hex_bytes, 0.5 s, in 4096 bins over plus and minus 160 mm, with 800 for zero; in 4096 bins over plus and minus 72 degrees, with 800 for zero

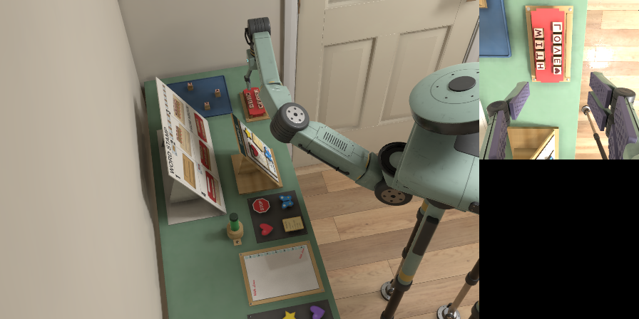R 7 1370 1421, 0 100 0, 98 0 18, 74. Base. Camera 2316, -4 79 62, 100 5 0

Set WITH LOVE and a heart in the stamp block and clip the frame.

done
